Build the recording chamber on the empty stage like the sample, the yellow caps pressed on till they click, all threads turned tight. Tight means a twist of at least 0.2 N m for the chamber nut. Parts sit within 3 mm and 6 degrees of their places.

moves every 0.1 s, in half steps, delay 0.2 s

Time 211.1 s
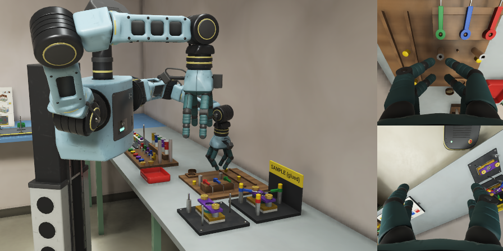C512 R506548472500600500516500599112t519434631i519566631m481566631r481434631e435498444 L533623636496599510408500462018t519517631i519483631m481484631r481517631e475546673

Li500499500
L498506501m500499500
L497518502499500503500
L497528502e514498496
L497532499e516498495
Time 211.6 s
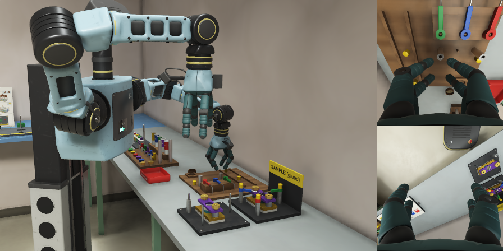C512 R506548472500600500516500599112t519434631i519566631m481566631r481434631e435498444 L533623636496599510408500462023t519520631i519480631m481481631r481519631e475546673

L497530499e514498496
L497528499e511502495
L497520499e508500497
hold
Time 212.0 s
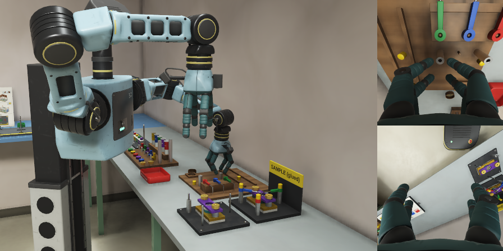C512 R506548472500600500516500599112t519434631i519566631m481566631r481434631e435498444 L532628636495599509408499462023t519520631i519480631m481480631r481519631e477546672

hold
hold
hold
Lt500495500i500505500m500505500r500495500
